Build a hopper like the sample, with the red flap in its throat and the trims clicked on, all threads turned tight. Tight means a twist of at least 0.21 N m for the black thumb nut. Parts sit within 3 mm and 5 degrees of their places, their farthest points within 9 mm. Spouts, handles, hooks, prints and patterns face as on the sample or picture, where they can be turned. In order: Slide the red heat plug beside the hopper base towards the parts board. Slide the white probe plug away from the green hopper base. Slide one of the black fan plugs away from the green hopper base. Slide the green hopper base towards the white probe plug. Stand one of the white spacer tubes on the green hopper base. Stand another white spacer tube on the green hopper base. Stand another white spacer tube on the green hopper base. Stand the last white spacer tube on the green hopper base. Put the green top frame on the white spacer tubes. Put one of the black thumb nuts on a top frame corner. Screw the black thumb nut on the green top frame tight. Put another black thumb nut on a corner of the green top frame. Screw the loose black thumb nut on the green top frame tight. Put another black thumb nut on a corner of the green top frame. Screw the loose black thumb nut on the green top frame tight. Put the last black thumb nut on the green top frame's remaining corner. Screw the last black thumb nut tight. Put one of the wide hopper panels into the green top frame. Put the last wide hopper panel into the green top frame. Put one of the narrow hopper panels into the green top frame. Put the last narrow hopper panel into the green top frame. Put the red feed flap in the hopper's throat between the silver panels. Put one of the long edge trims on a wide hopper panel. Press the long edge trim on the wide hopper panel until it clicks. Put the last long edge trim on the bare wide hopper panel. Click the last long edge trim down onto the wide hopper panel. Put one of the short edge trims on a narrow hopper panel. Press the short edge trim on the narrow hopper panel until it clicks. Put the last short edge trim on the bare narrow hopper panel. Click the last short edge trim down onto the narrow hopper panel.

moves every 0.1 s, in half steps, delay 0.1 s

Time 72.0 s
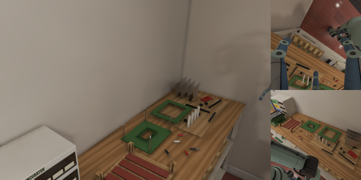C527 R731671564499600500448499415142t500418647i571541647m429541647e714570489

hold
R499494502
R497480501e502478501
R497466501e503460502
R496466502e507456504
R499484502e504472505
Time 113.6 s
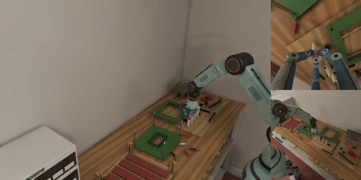C527 R597708567501599512513488599012t500485646i512507646m488507646e631590502

R482464491498494499500
R465470480498488499500
R442476469498482499500
R424478460498474499500
R415478456498470499500
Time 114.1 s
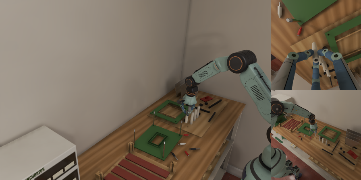C527 R588699562500599511501489599012t500485646i512507646m488507646e627587497

R411478454498470499500
R411478454499470502500
R411478454499470502500
R414478453498470499500
R412478452498470499500
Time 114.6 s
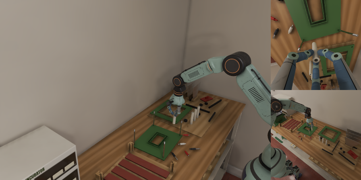C527 R563693549498600510473490596012t500485646i512507646m488507646e618588490

R410478453499470502500
R411478454499470502500
R413478455499470502500m510493494
R411478454499470502500
R412478452501470503500
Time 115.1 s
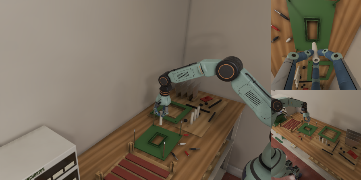C527 R539687535495600508447491584012t500485646i512507646m488507646e608594485

R411478454501470503500
R411478454502470501500
R411480454500470500500
R416480454499470502500
R422480459501472503500
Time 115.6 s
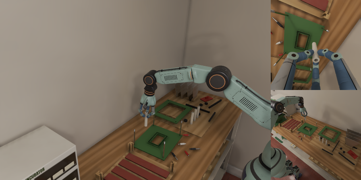C527 R515681522492600506425490565012t500485646i512507646m488507646e595608480

R438484467501478503500
R455490478501486503500
R477494488
R495498497500498500500
hold
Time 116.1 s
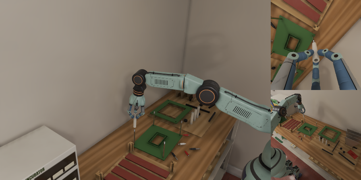C527 R502677515490599506416489553012t500485646i512507646m488507646e588620478

hold
hold
hold
hold
R500510500
R498518499
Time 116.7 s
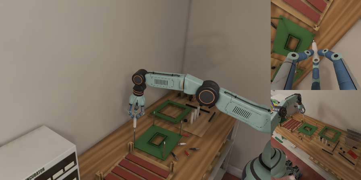C527 R503678516490599505416489553012t500485646i512507646m488507646e589620478

R498518499
R500514500
R500510500
R499508502500498500500
R502506501500486500500
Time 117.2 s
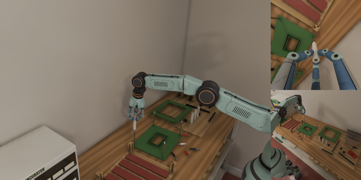C527 R502682516490599505416489553012t500485646i512507646m488507646e588621478

R502506501500474500500
R502504501500468500500
R500506500500464500500
R500504500500462500500i490493494
R500506500500466500500
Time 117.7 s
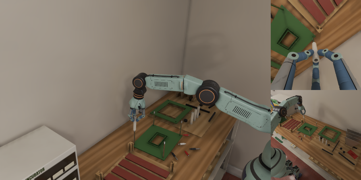C527 R503683516489599502404489525012t500485646i512507646m488507646e589620479

R500510500500480500500
R500514500500496500500
R500514500500514500500
R500510500500526500500
R498506499500532500500
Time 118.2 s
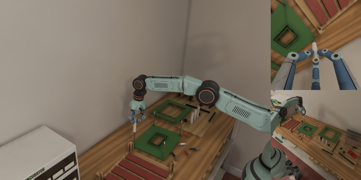C527 R503686516489599502404488526012t500485646i512506646m488507646e589620480

R498506499500536500500
R498508499500536500500
R498506499500534500500
R500508500500522500500
R499508502
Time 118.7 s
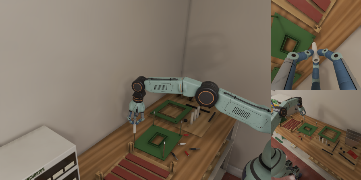C527 R502688516490599505416489553012t500485646i512506646m488507646e588622479

R499506502
hold
hold
hold
R500516500
R500536500i490494495m509493495
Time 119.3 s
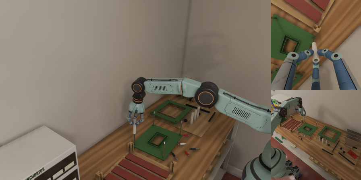C527 R502689516490599505416489553012t500485646i512506646m488507646e588622479

R499550502
R499552502
R500556500
R500554500
R500546500
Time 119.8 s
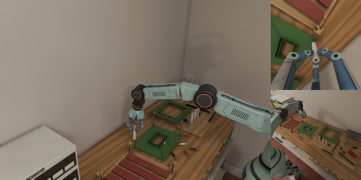C527 R502703516491599505416489553012t500485646i512506646m487507646e587627479

R500536500
R500528500
R500522500
R500512500
R500504500
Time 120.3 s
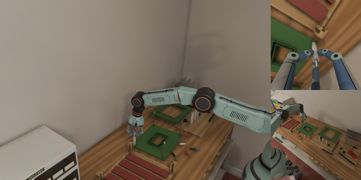C527 R502712516490599505416489553012t500485646i512506646m487507646e586630480

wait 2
Rt500504498i495497497m505496497
Rt500500499i499500500m501500500
Rt500498500i502501500m498501500
Rt500496500i504502500m496502500
Rt500490501i511506500m491505500
Rm492505500
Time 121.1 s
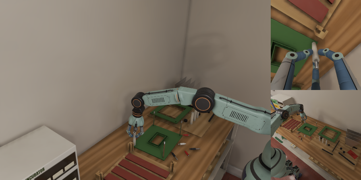C527 R502712516490599505416489553023t500479646i516509647m483509647e586630480

Rt500495500i506504500
hold
hold
hold
R500490500
R500470500
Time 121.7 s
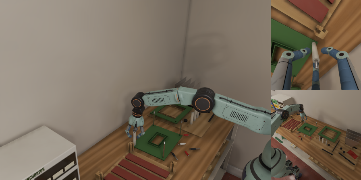C527 R502711516490599505416489553036t500474646i522513647m477513647e586630480

R500450500
R500440500
R500434500
R503430499
R521434508500504500500
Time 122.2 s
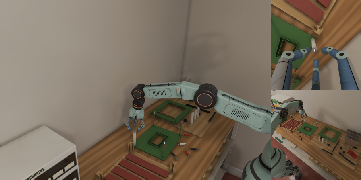C527 R502695516490599506416489553036t500474646i522513647m477513647e588623479

R550448525498514499500
R574468539496522500500
R585492549496526500500
R590508553496528498500
R591514556496528498500
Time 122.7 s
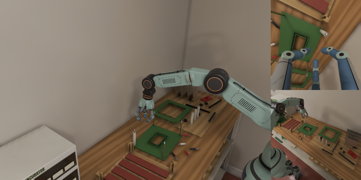C527 R522688527491599505429490569036t500474646i522513647m477513647e600603483

R591512556496530498500
R594512558495530497500
R593512555495528497500
R591512554496528498500
R592512557499530497500
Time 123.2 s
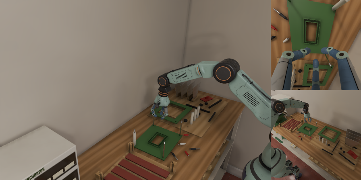C527 R547692542493600503450494586036t500474646i522513647m477513647e612594490

R592514557497530496500
R591512556497528496500
R590512553497528496500
R593512555497530496500
R592512557498530499500
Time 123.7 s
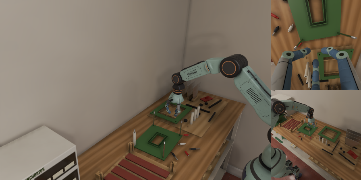C527 R572695558496600501476498597036t500474646i522513647m477513647e623592498

R592512557499528497500
R593512555497528496500
R591514554497528496500
R586512552499528497500
R573510545499524497500
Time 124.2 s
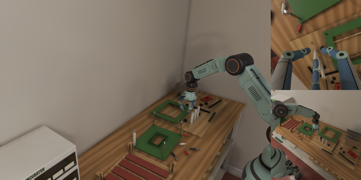C527 R597699573498600500503500600036t500474646i522513647m477513647e633593507

R555506534499518497500
R536504522501512498500
hold
hold
R498500499
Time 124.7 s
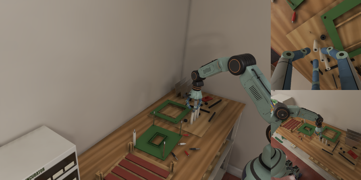C527 R605700578499600500513500599036t500474646i522513647m477513647e636594509

hold
hold
R500518500498500499500t500501500i498499499m502499499
R502534501t500504499i494496498m507497498
R502540501t500501500i499499500m502500500
R502538501t500503499i496497499m504498499
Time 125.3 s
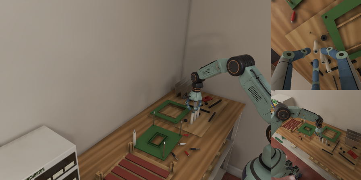C527 R605705578500600499513501599029t500477646i519511645m481511645e635597512

R500538500t500500501i500500501m500500501
R500534500t500503499i496498498m504497498
R500520500t500500501i499500500m500499500
R500506500t500503499i495498499m504497499
Rt500500501i501501501m499501501
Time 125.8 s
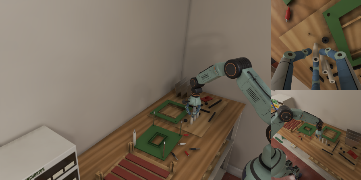C527 R606712578500600499513501599024t500478646i517510645m483509645e634601514

Ri503502502m498502502
Rt500503501i499499502m502499502
Rt500505500i497498501
Rt500505500i495497500m505497500
Rt500505500i495497500m505497500
